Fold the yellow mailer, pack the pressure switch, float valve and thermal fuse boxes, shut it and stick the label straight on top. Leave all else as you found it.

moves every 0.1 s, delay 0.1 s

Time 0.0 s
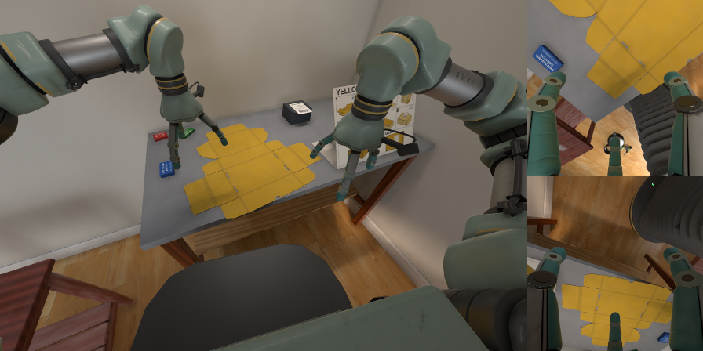C547 R546577327500600500402500478142t500418647i571541647m429541647e611541313 L450576352500600500598500521142t500582647i571459647m429459647e403523300

R499499499 L499499498
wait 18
B499499506
B497496521
R499498498 B493492540
B491488555
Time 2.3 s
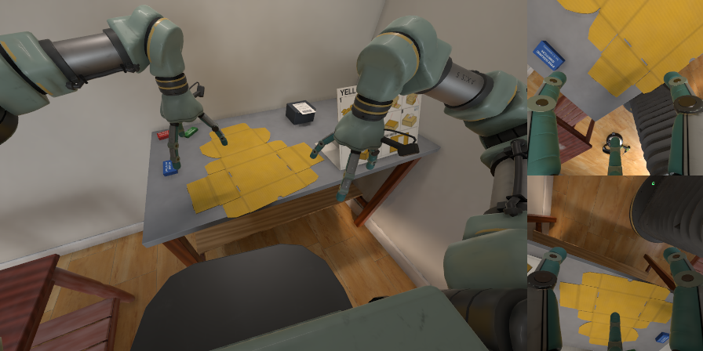C547 R546577327500600500402500478142t500418647i571541647m429541647e612541311 L450576351500600500598500521142t500582647i571459647m429459647e403523301

L500498498 B490487560
B491488556
B493491543
B496495524
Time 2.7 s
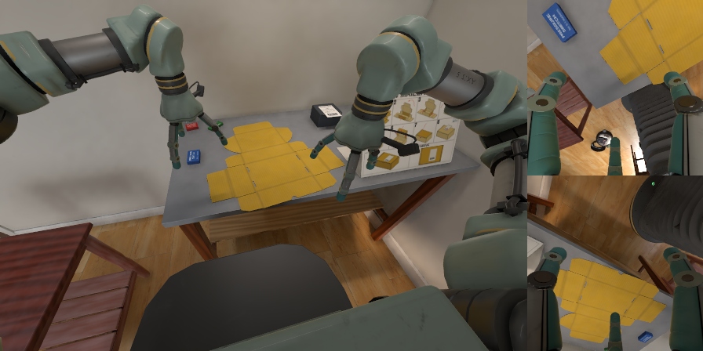C547 R546577327500600500402500478142t500418647i571541647m429541647e611541312 L450576352500600500598500521142t500582647i571459647m429459647e403523302

R499499500
hold
hold
hold
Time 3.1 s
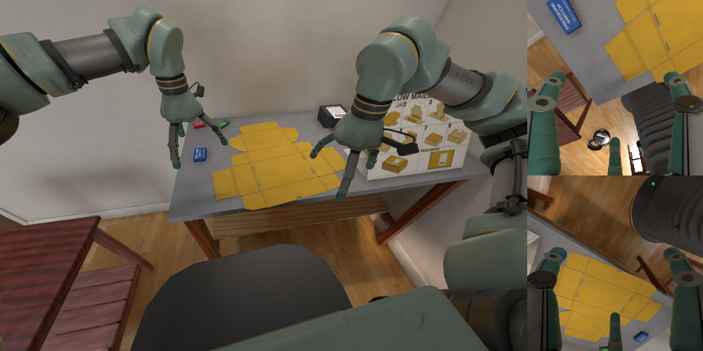C547 R546577327500600500402500478142t500418647i571541647m429541647e611541313 L450576352500600500598500521142t500582647i571459647m429459647e403523300

hold
R500505520501498502500t500507500i494497500m506497500 L503502503501488499500t500493500i494503500m506503500
R501512543501495504500t500512500i490494500m510494500 L506506507502476498500t500488500i489506500m511506500
R502518561502493506500t500511500i490494500m510494500 L509509511502467497500t500489500i490506500m510506500
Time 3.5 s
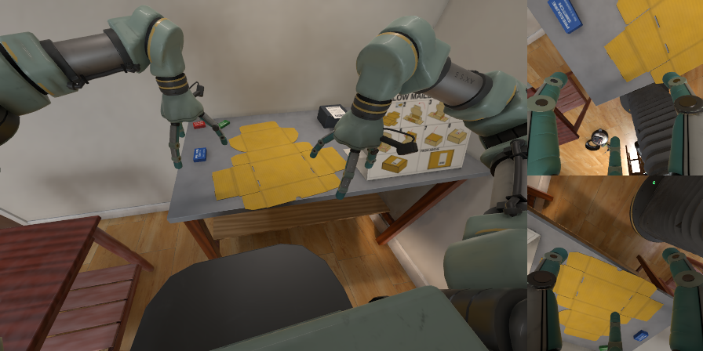C547 R547579333498600501403498476135t500425647i565538647m435538647e611542314 L451577353501600501595499533135t500576647i565462647m435462647e403525301

R502519564502493507500t500509499i491495499m509495499 L509509512502465497500t500491500i491506500m509506500
R502518564503493507500t500506500i491495500m509495500 L509509512502465497500t500494500i491506500m509506500
R502518563503493506500t500505500i490495500m510495500 L509509511502465497500t500495500i490506500m510506500
R502518563504493506500t500505500i490494500m510494500 L509509511501465496500t500495500i490505500m510505500
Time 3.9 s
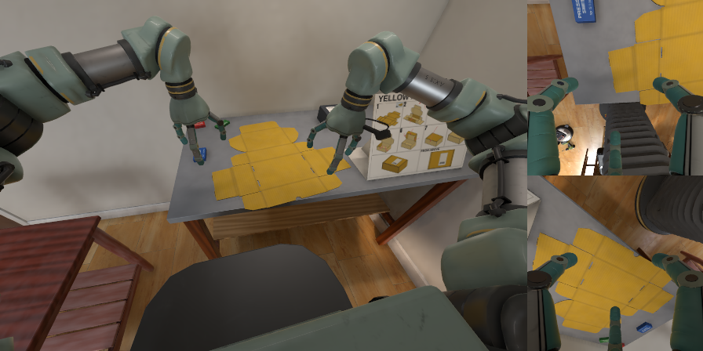C547 R547585356489599502406491467111t500434647i554531647m446531647e609546316 L455580357503600504573495568110t500566647i554469647m446469647e405529303

R501518563504493506500t500507500i490494500m510494500 L509508511501465496500t500493500i490505500m510505500
R502518564504493506500t500508500i491495500m509495500 L509509511501464496500t500492500i491505500m509505500
R501517564504493506500t500508500i496498500m504498500 L510508511501465496500t500492500i496502500m504502500
R502518563504493506500t500508500i497498500m503498500 L509509511501465495500t500492500i497502500m503502500
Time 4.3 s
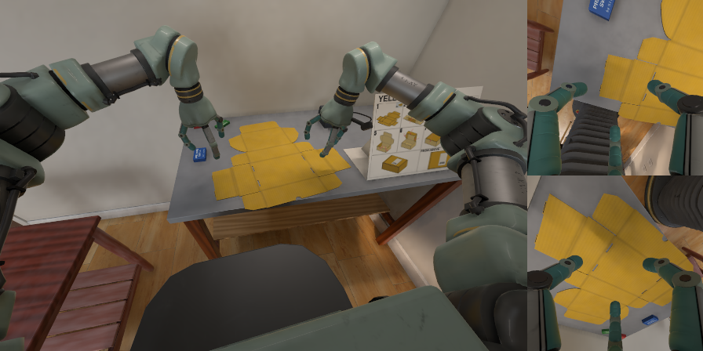C547 R548592378482598504410485459089t500443647i544525647m456525647e601549321 L458584362506600506537492592090t500557647i544475647m456475647e408534305

R501517562505493506500t500508500 L509508511501466495500t500492500
R501516556505493505500t500504500i489493499m511493499 L508508509500468495500t500496500i489507499m511507499e509519507
R500514550504494505500t500500499i499499500m501499500 L507506508500472495500t500501500i499501500m501501500
R501511541503495504500t500506499i494496499m506496499 L506506508500474495500t500496499i496502499m504502499
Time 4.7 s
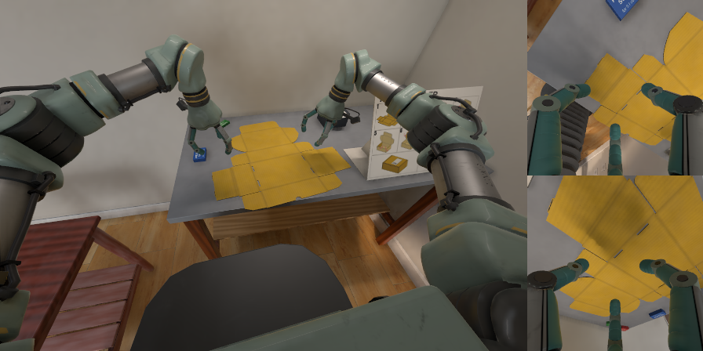C547 R549597397475597506414481452077t500450647i539522647m461522647e591551327 L461587365508599509503491600078t500550647i539478647m461478647e410537307

R500507526t500502500i505503500m495503500 L507507509500472495500t500498500i504497500m496497500
R499502512502499501500 L509508509500469495500i503498500m497498500
R499499501 L509508510499466494500
L510508510499465493500
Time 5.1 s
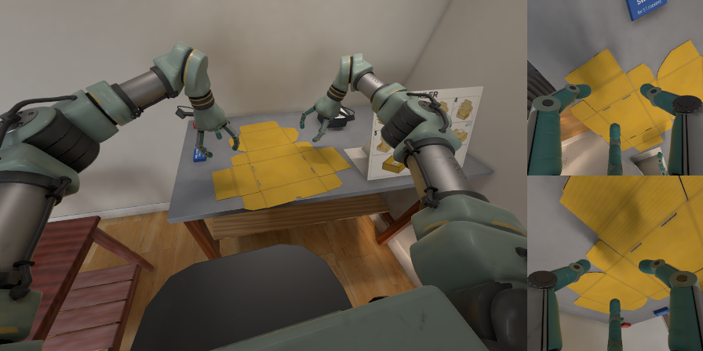C547 R549600406472596507417479449080t500452646i541524646m459524646e579551332 L464590369511599512468492594080t500549647i541476647m459476647e413543308

L509509511499465493500
L509509512499465493500
L509509512498466492500
L509508511498466492500
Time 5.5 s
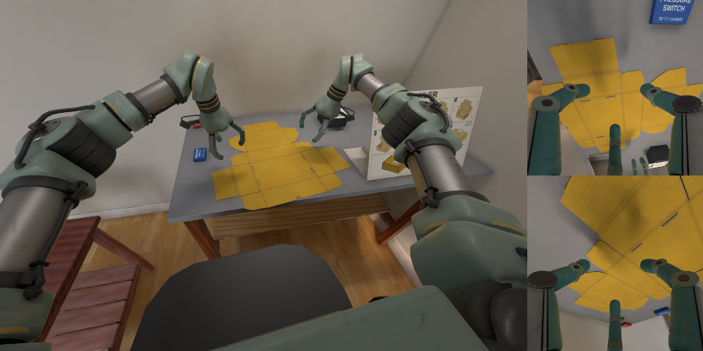C547 R549600406472596507417480449082t500452647i542524646m458524646e579551332 L468593374513598515432498573081t500549647i542476647m458476647e416547310

L509509510498466492500
L509508511498465492500
L509509511497465491500
L509508511497466491500
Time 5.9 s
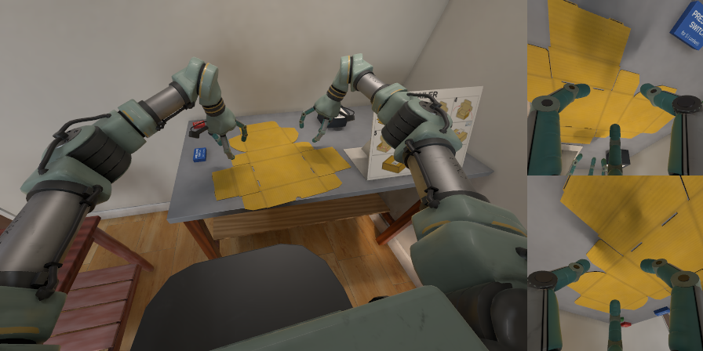C547 R549600406472596507417480449082t500452647i542524646m458524646e579551332 L471596378516597518408508539081t500549647i542476647m458476647e420552311

L509509511497466491500
L509508510498469491500
L506505506498478494500
L502501502
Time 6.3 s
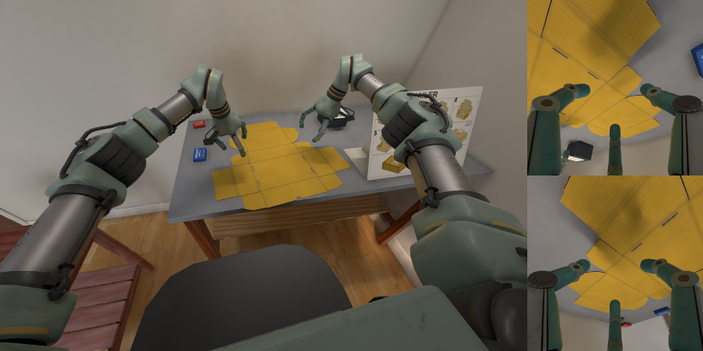C547 R549600406472596507417480449082t500452647i542524646m458524646e579551332 L475600382518596521402519500081t500549647i542476647m458476647e425557312

hold
hold
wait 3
R498497496 L498498497
hold
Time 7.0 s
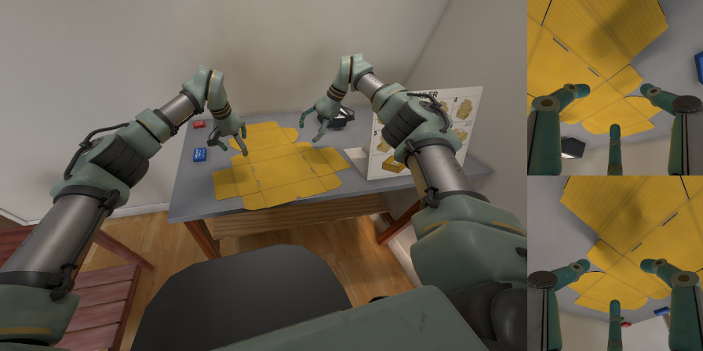C547 R549600406472596507417480449082t500452647i542524646m458524646e579551332 L475600383518596521402520495081t500549647i542476647m458476647e426558312

R498497496
hold
L500498498
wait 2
R499508497 L499508498e505512500
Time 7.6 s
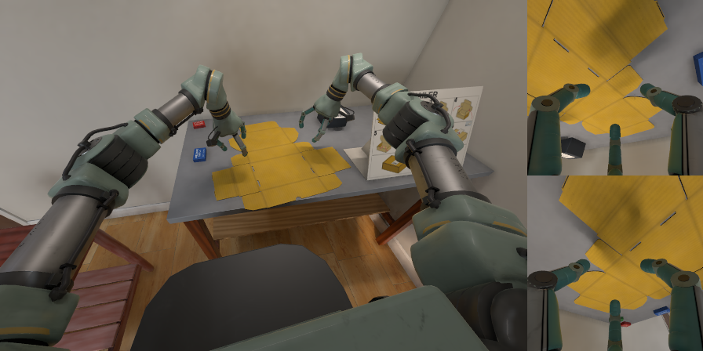C547 R549600406472596507417480449082t500452647i542524646m458524646e580551332 L475600383518596521402520495081t500549647i542476647m458476647e425558312

R500523497 L499524499e505521499
R500537498 L500538499
R500543499 L500543500
R499537499 L500536500
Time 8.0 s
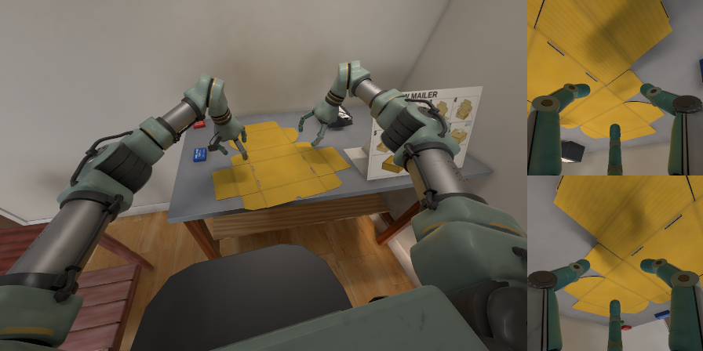C547 R549608406472596507417480449082t500452647i542524646m458524646e580557332 L475608383518596521402520495081t500549647i542476647m458476647e426565312

R499526498 L499526499
R499516497 L499517498
R500512497 L499513498
R500509497 L499510498
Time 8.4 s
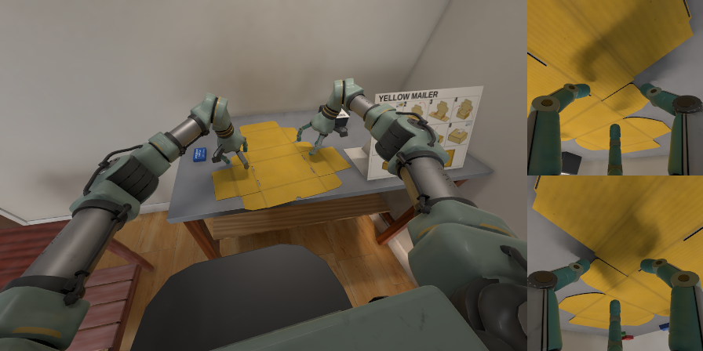C547 R549618406472596507417479449082t500452647i542524646m458524646e580562332 L475618383518596521402520495081t500549647i542476647m458476647e426571311

hold
hold
hold
Rt500499500
